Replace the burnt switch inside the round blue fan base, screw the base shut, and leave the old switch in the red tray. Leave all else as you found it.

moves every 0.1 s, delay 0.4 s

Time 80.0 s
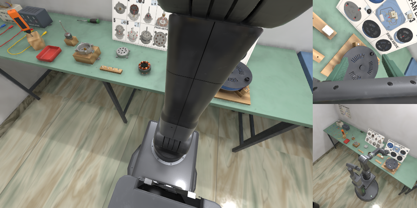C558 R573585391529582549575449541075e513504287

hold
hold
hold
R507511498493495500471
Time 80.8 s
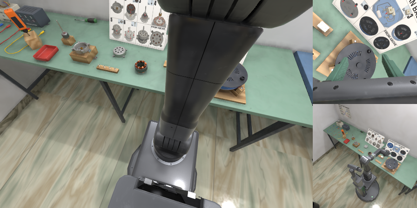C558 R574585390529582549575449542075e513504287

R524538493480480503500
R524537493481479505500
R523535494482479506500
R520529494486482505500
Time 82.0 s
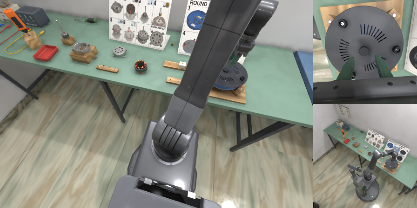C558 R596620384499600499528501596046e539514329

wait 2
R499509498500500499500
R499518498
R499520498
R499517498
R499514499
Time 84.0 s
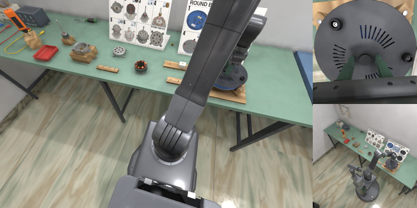C558 R596633384500600500529500596046e543517334

hold
R500497499
R499494499
R499491500
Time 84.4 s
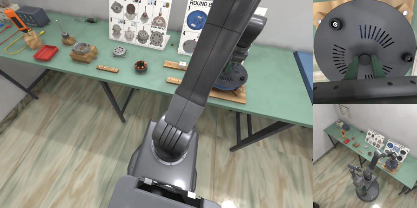C558 R596633384500600500529500596027e543517333

R499490500
R501485499
R504477498
R515477495
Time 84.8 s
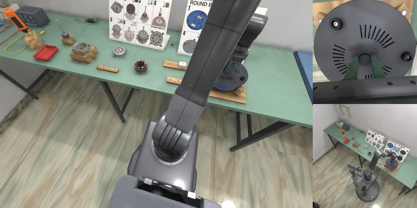C558 R596631384500600500529500596027e542516333

R531485490
R543494487
R548498486
R548499486
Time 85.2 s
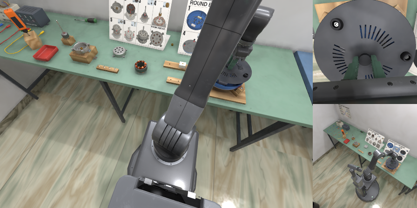C558 R597624383500600500529500596027e541515330

R548499486
R547498486
R547498486
R547499486
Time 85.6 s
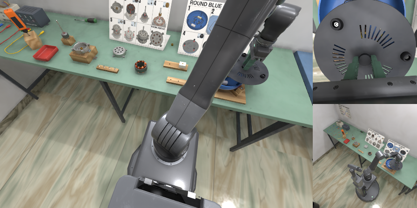C558 R616622378500600500528500596027e549517330

R547499486
R547498486
R547498486
R545503487
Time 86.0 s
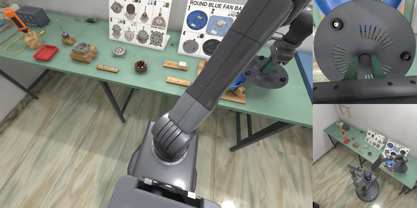C558 R637622372500600500528500596027e561523331

R540511488
R529520491
R514529495
R504534498
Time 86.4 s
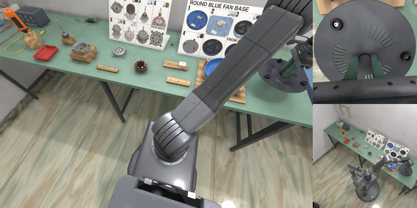C558 R658622365500600500528500596027e575532332

R500535500
R499533500
R498530500
R498523499
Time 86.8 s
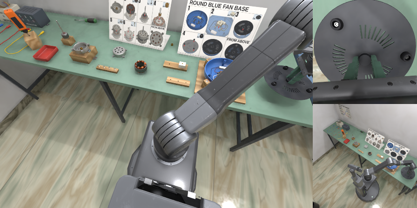C558 R668632362500600500529500596027e585542333

R499513500
R499506500
R499505500
R499503499
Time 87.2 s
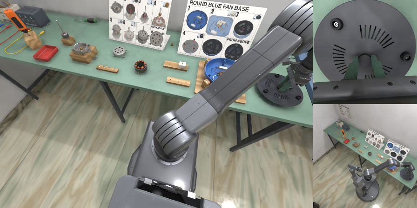C558 R668647362500600500529500596027e589547335

hold
hold
R499499499500500500521
hold
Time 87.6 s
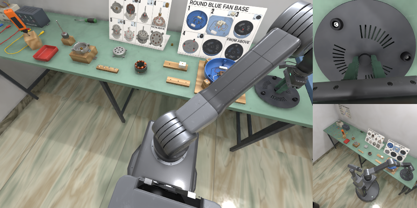C558 R668651362500600500529500596027e590549336

hold
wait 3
R498492500
R498478500
R498462500
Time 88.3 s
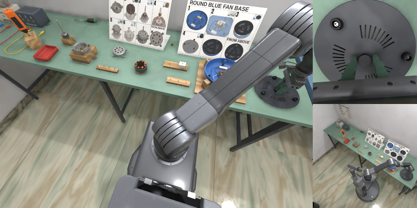C558 R668651362500600500528500596046e590549336

R498451499
R489451502
R473459506
R458473511
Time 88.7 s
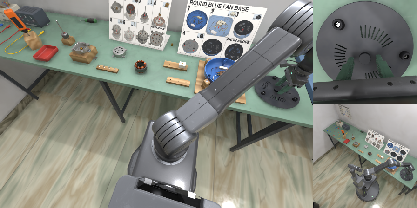C558 R668647362500600500529500596048e589547335

R449488513
R445498514
R445501514
R445500514
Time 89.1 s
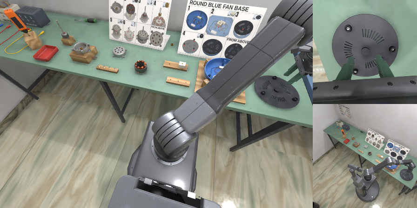C558 R663628364500600500528500596048e581538333

R445500514
R445500514
R445500514
R445500514
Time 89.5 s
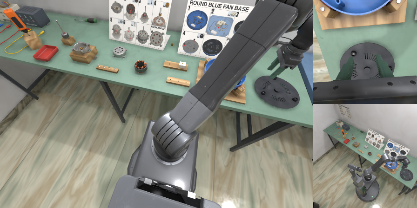C558 R638625371500600500529500596048e562524332

R446500514
R453500512
R464500509
R478500505
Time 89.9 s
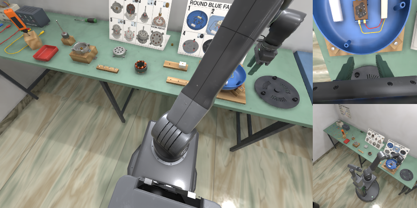C558 R618626377501600500529500596048e552519332

R490500501
hold
hold
hold
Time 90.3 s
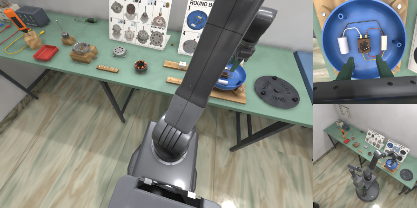C558 R598626383501600500529500596048e542515331

hold
R499509500
R500519500
R500522500
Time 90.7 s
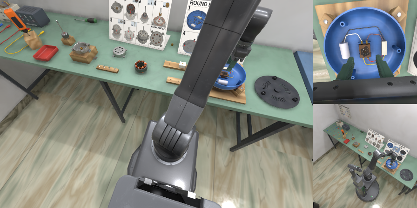C558 R596626384500600500529500596048e541515331

R500518499
R499514499
R499511499
R499508499
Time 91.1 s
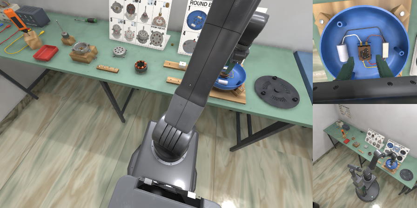C558 R596632384500600500529500596048e542516333

R499508499
R499508499
R500507499
R500503500
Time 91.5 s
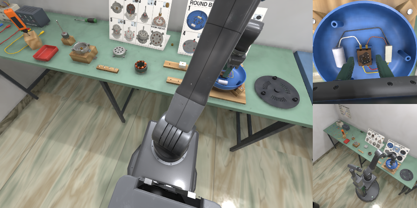C558 R596638384500600500529500596048e544518336

hold
R499499499
hold
hold
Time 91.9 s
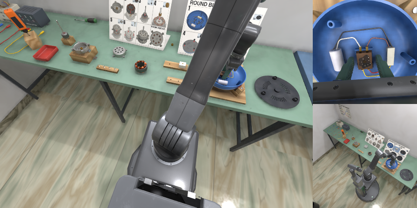C558 R596641384500600500529500596048e546520338

hold
R499499499500500500460
R499499499500500500460
R499499500500500500460
hold
R499500499501500500460
hold
R500498500
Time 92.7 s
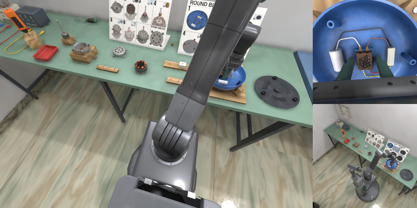C558 R596641384500600500529500596048e546520338

R499495499
R499489499
R499483499
R500476499
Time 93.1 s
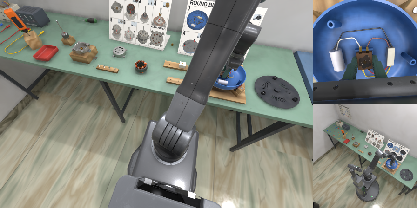C558 R596641384500600500528500596031e546519338

R499465499499500500500
R497455499
R494452500500500500500
R486455501502500501500
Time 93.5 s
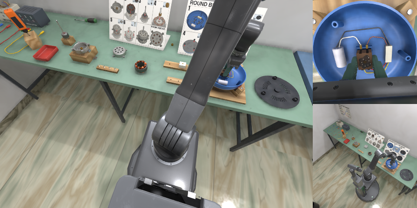C558 R596636384500600501529499596031e544518335

R473461502504500502500
R460470503505500502500
R451481504506500502500
R446489505507500503500
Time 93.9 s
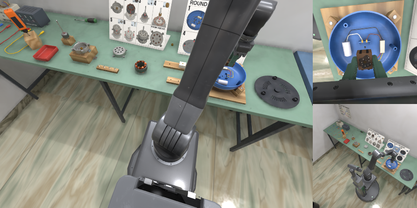C558 R594617384500600501529499596031e538513328

R445492505508500504500
R445492505508500504500
R445492505508500504500
R446493506507500503500
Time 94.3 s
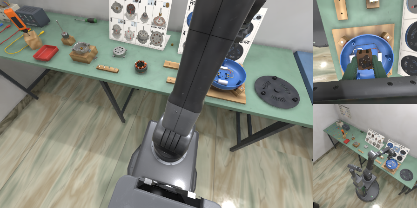C558 R577606386498600509529492595031e528508316

R446493506507500503500
R445492506508500504500
R445492505508500504500
R445492505508500503500
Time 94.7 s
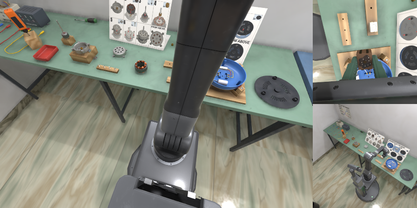C558 R553603389493598520530482594031e519505305

R445492506508499503500
R446492506508499504500
R446493506507500504500
R445492506507500504500
